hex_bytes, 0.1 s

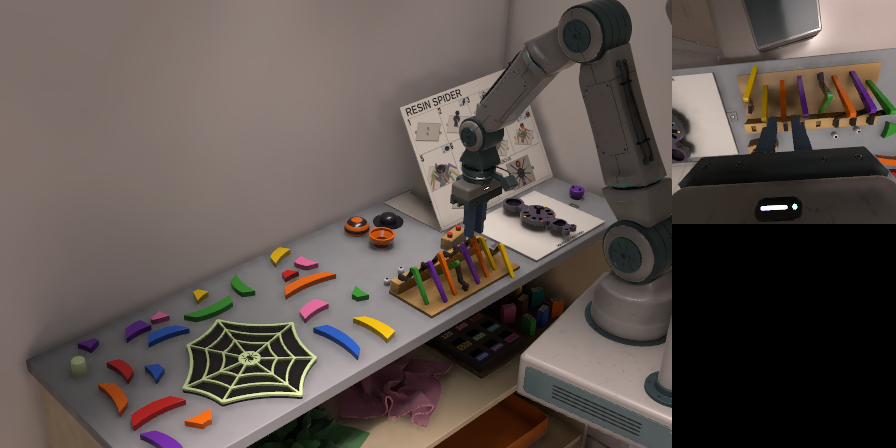R 292 1002 1729, 0 100 0, -74 0 -67, 20. Base. Camera 1108, 0 50 87, 100 0 0

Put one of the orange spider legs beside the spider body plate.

7FE801859800800800D1B800800800
